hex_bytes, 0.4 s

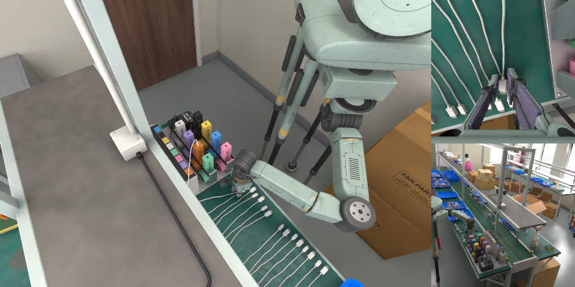R 100 908 387, 0 100 0, -29 0 96, 16. Base. Camera 928, 0 82 57, 100 0 0

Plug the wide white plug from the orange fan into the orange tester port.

8697DB48180C8ED79AFFD800800800
